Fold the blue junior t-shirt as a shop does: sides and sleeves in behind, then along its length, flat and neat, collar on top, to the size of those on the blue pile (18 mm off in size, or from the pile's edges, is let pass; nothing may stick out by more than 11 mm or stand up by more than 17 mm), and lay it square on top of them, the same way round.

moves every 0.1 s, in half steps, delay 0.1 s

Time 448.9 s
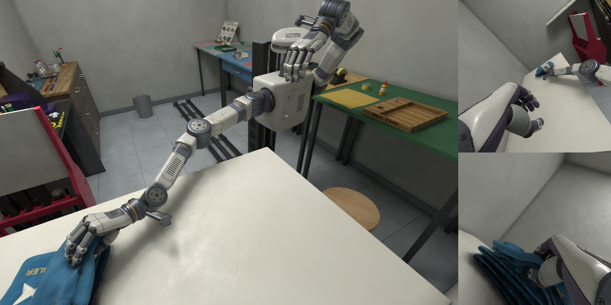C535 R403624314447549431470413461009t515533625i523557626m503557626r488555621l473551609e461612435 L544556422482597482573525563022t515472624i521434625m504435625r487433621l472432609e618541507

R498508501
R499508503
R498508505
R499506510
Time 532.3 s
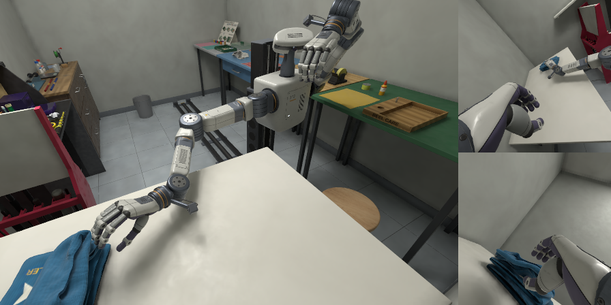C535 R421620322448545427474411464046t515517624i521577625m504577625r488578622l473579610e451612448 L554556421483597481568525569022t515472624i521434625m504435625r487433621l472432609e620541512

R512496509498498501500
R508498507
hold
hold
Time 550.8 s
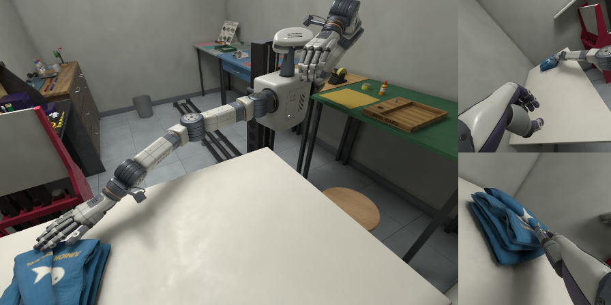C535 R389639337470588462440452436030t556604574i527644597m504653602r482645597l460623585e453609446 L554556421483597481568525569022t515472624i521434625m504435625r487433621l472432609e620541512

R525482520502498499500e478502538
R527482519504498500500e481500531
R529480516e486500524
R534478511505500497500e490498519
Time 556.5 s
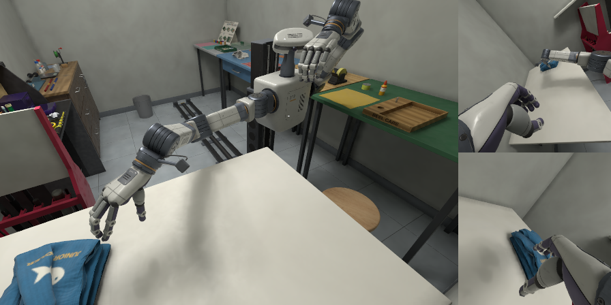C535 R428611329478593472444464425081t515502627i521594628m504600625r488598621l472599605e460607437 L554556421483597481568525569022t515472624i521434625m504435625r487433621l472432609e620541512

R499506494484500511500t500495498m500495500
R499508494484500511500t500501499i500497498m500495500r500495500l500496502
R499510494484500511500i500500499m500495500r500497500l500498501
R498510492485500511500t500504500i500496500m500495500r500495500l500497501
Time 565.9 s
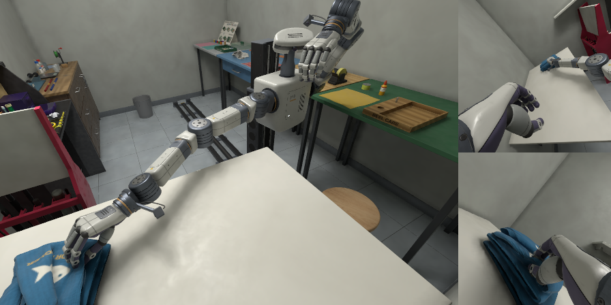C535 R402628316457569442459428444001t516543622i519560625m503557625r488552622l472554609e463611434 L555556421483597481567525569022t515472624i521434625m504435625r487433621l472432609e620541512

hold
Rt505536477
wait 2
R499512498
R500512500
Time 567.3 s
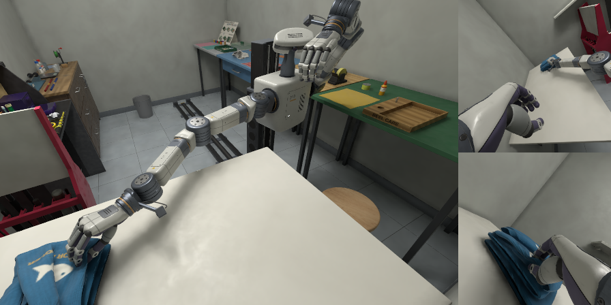C535 R402629317457569442459428444001t516543622i518560625m503559626r487554623l472554609e460610437 L555556421483597481567525569022t515472624i521434625m504435625r487433621l472432609e620541512

R503508505
R503508505
R505508504
R505508504
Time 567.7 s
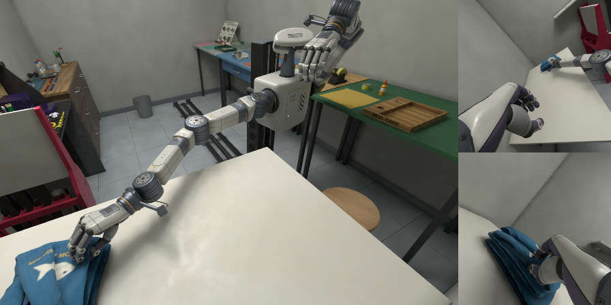C535 R403629318457569442459428444001t516543622i518560625m503559626r487554623l472554609e459610438 L555556421483597481568525569022t515472624i521434625m504435625r487433621l472432609e620541512

hold
R502508503
R502508503
R504508503
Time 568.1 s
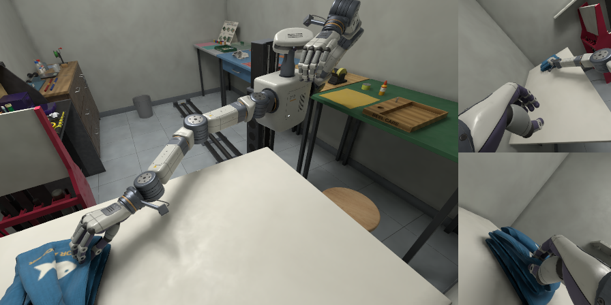C535 R403629319457569442459428444002t516543622i518560625m503559626r487554623l472554609e458609440 L555556421483597481568525569022t515472624i521434625m504435625r487433621l472432609e620541512

hold
hold
hold
hold
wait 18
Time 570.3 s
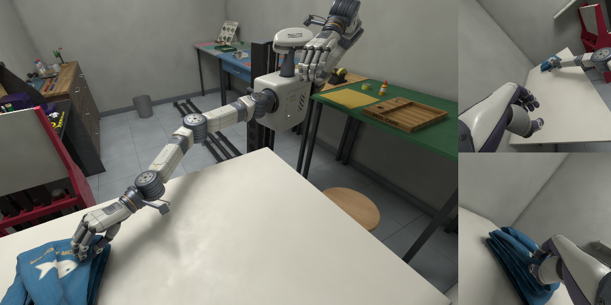C535 R404629320457569442459428444002t516543622i518560625m503559626r487554623l472554609e457609440 L555556421483597481568525569022t515472624i521434625m504435625r487433621l472432609e620541512

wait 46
R502504499
R502500499
R501496497
R499492498
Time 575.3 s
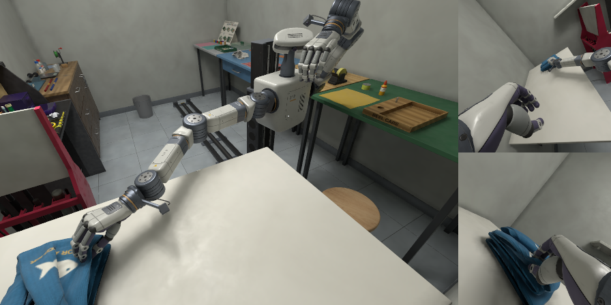C535 R404628320457569443459428444001t516543622i518560625m503558626r487554623l472554609e457609441 L554556421483597481568525569022t515472624i521434625m504435625r487433621l472432609e620541512

R502490499
R502490499
R498494497
R494496494
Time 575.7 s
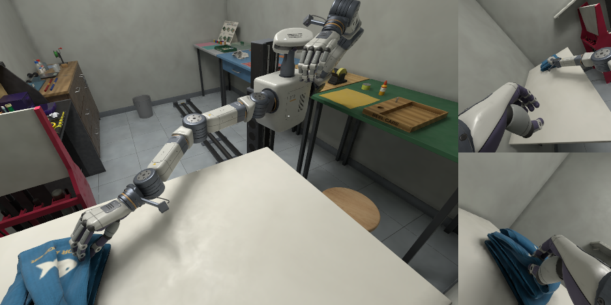C535 R404627320457570443459428444001t516543622i518560625m503558625r488552622l472554609e457609441 L554556421483597481568525569022t515472624i521434625m504435625r487433621l472432609e620541512

R492498490
R492498490
R492498490
R494500490t505535479
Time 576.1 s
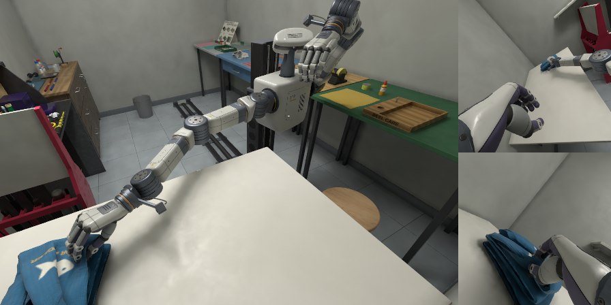C535 R402626318457570443459428444001t516543622i518560625m503557625r488552622l472554609e459609438 L554556421483597481568525569022t515472624i521434625m504435625r487433621l472432609e620541512

R495498491t503527486i501479492m501489496r500501500l500501500
R496496493t500507497i502491497m501497498r500506500l500506500
R495494496t499492502i502499500m501502500r500508500l500508500
R495494496t499488502i503502500m501505500r500509500l500506500
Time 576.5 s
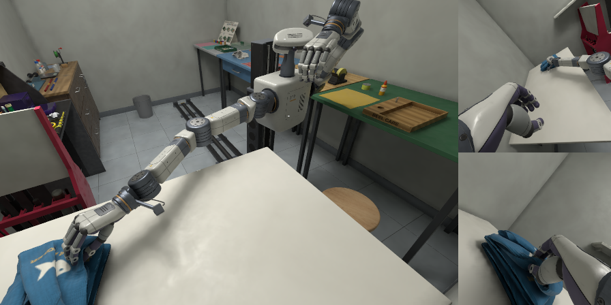C535 R402625316457570443459428444002t516542623i519560626m504558626r488555622l472557609e461610435 L554556421483597481568525569022t515472624i521434625m504435625r487433621l472432609e620541512

R495496496t498487502i502503500m500506500r500507500l500507500
R497496495t499488501i501505500m500506500r500505500l500506500
R497494495t500493500i500504500m500505500r500505500l500507500
R497494495t500498500l500504500
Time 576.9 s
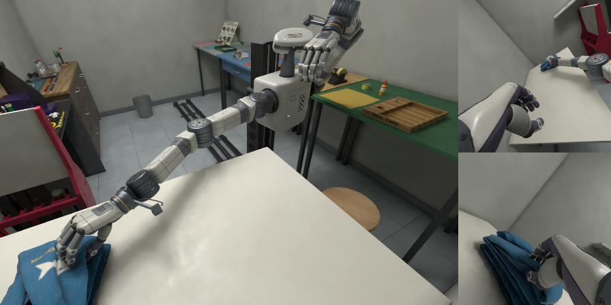C535 R401625316457570443459428444021t515528625i522564626m504564625r488563622l472565609e463610434 L554556421483597481568525569022t515472624i521434625m504435625r487433621l472432609e620541512

Rt500501500m500501500
Rt500501500i500502500m500501500r500502500l500502500
R503500505t500499500m500501500
R508498510t500499500
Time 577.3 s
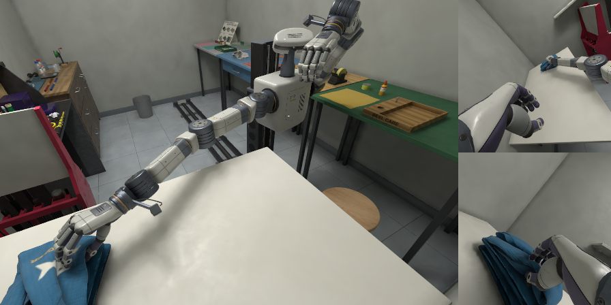C535 R401624315457570443459428444024t515527625i521566626m504566626r488567622l472569609e465610432 L554556421483597481568525569022t515472624i521434625m504435625r487433621l472432609e620541512

R511498516
R517498518
R519498522
R521498521
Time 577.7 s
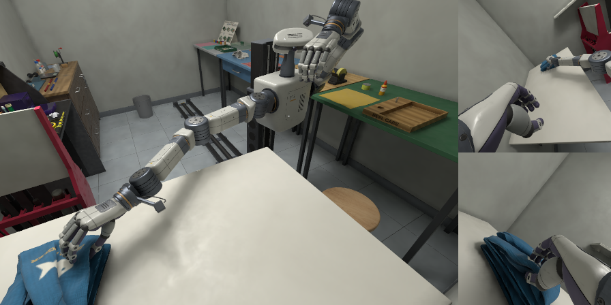C535 R403624318457570443459428444026t515526625i521567626m504567626r488567622l472570609e459609437 L554556421483597481568525569022t515472624i521434625m504435625r487433621l472432609e620541512

R520498523
R521498521e475498532
R519498522
R518498520
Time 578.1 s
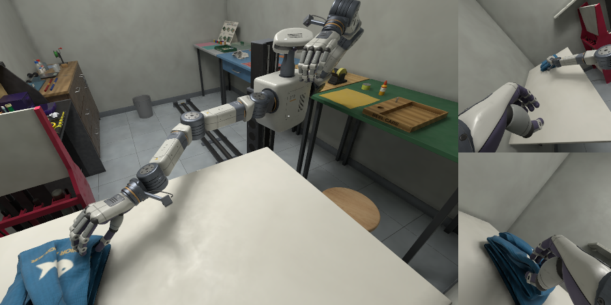C535 R407623322457570443459428444026t515526625i521567626m504567626r488567622l472570609e454608444 L554556421483597481567525569022t515472624i521434625m504435625r487433621l472432609e620541512

R514498517
R512498514
R509498509
R505500504
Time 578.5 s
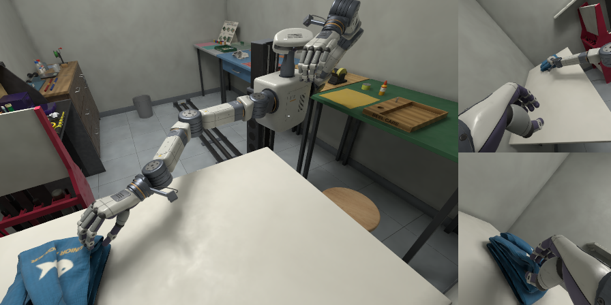C535 R410623325457570443459428444026t515526625i521567626m504567626r488567622l472570609e451607449 L554556421483597481568525569022t515472624i521434625m504435625r487433621l472432609e620542512

hold
hold
R500500504498504497500
R503500510494508494500
R503500514492512490500
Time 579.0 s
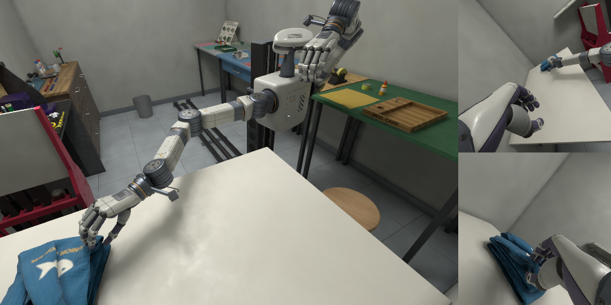C535 R410623326457570443458428444026t515526625i521567626m504567626r488567622l472570609e451607450 L554556421483597481568525569022t515472624i521434625m504435625r487433621l472432609e620542512

R503502517491512489500
R504502519490514487500
R504502520489516485500
R507502521489516485500
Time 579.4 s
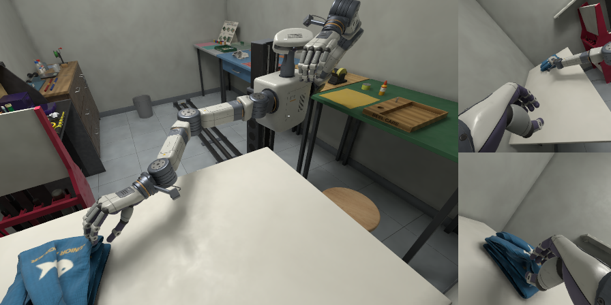C535 R411623329457570442449429452026t515526625i521567626m504567626r488567622l472570609e450607452 L554556421483597481568525569022t515472624i521434625m504435625r487433621l472432609e620542512

R504502520490518483500
R503504521490518483500
R503504521488520482500
R504504520488520482500
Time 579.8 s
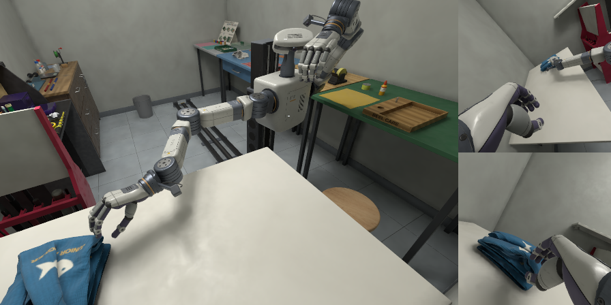C535 R412623333458570442437432463026t515526625i521567626m504567626r488567622l472570609e449607453 L554556421483597481568525569022t515472624i521434625m504435625r487433621l472432609e620542512

R504502520487522480500
R504504519487522480500
R501504518486522478500
R499506514486522478500
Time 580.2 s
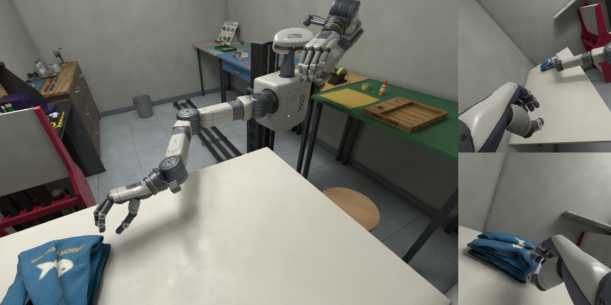C535 R412624337459570442425438479026t515526625i521567626m504567626r488567622l472570609e449608454 L554556421483597481568525569022t515472624i521434625m504435625r487433621l472432609e620542512

R498504513486524478500
R498504513486524478500
R498504513486526478500
R496506514486524478500
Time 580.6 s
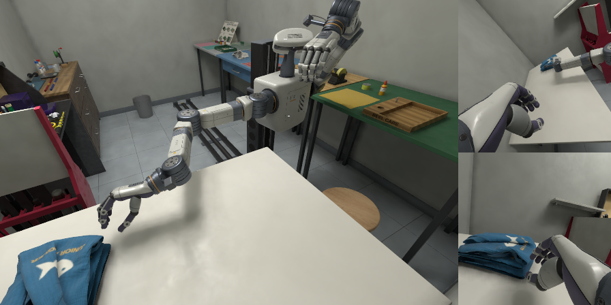C535 R412625339460570441414448497026t515526625i521567626m504567626r488567622l472570609e449608452 L554556421483597481568525569022t515472624i521434625m504435625r487433621l472432609e620542512

R498506513484524479500
R497506511484524479500
R497506511486524478500
R499506510486524478500
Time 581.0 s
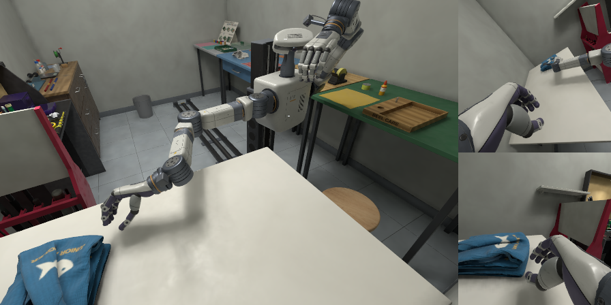C535 R412626342460569440409461515026t515526625i521567626m504567626r488567622l472570609e451609450 L554556421483597481568525569022t515472624i521434625m504435625r487433621l472432609e620542512

R499506510486522478500
R498506508487522480500
R497506506487522480500
R498508505488520482500
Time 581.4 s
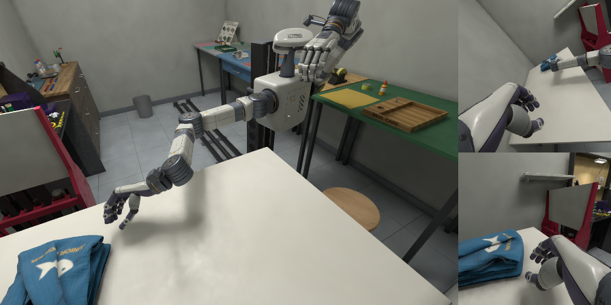C535 R411627343461569439408476532026t515526625i521567626m504567626r488567622l472570609e452609447 L554556421483597481568525569022t515472624i521434625m504435625r487433621l472432609e620542512

R498506505489518484500
R498506505489518484500
R497504504489518485500
R499506503490514487500
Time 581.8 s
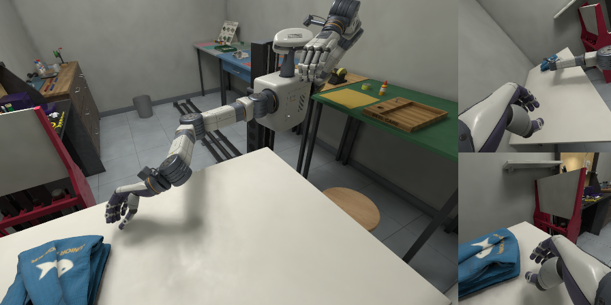C535 R411628344461569438411490545026t515526625i521567626m504567626r488567622l472570609e454609445 L554556421483597481568525569022t515472624i521434625m504435625r487433621l472432609e620542512

R499504503493512488500
R499502503495508491500
R500500500498504497500
R500500500
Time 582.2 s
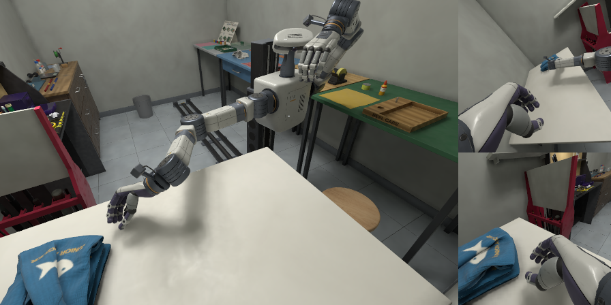C535 R411629345462569438415500552026t515526625i521567626m504567626r488567622l472570609e455609443 L554556421483597481568525569022t515472624i521434625m504435625r487433621l472432609e620542512

hold
hold
Rt500499500i499502500m500500499
Rt500491501i499512502m500492494r500495497l501499500
Rt500478502i497525502m501478476r501481485l503487495
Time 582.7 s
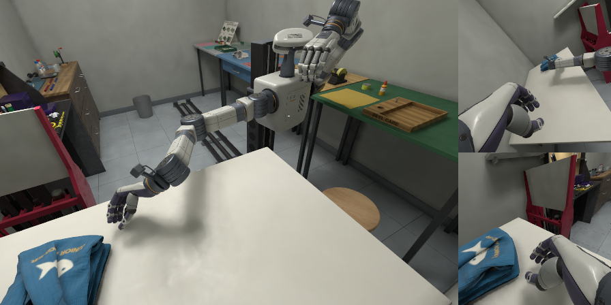C535 R411629345461568438415500553027t515526625i521568626m504567625r488567622l472570609e455609443 L554556421483597481568525569022t515472624i521434625m504435625r487433621l472432609e620542512

Rt500468500i495531499m501478462r502472464l506473480
Rt500470497i495527496m502487459r502479454l506471461
Ri497515496m501498474r501492461l502483460
Rm501500488r501499482
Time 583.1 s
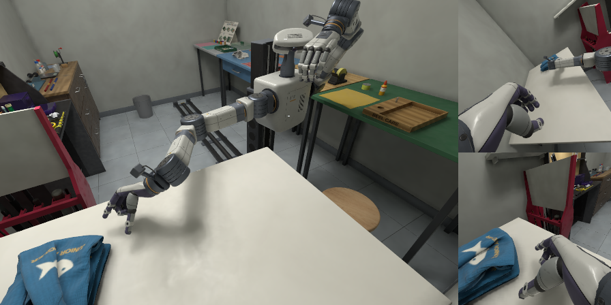C535 R411629345461568438415500553069t515491624i516604624m506544579r490539574l478538573e455609443 L554556421483597481568525569022t515472624i521434625m504435625r487433621l472432609e620542512

Rm500499495l501500489
Rr500500498l500500495
Rr500501497l500501496
hold
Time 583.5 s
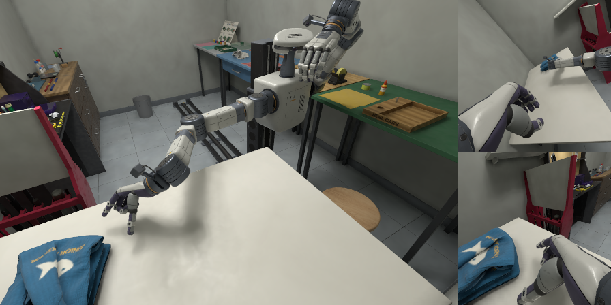C535 R411629345461568438415500553072t515488623i515605624m506543574r490539568l478538561e455609443 L554556421483597481568525569022t515472624i521434625m504435625r487433621l472432609e620542512

hold
Rl501500500
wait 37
R499504498t501502501i500498501
R500508496500502500500t500505501i499495501
R499514494502504499500
R498514492502504499500t500504501i500496501
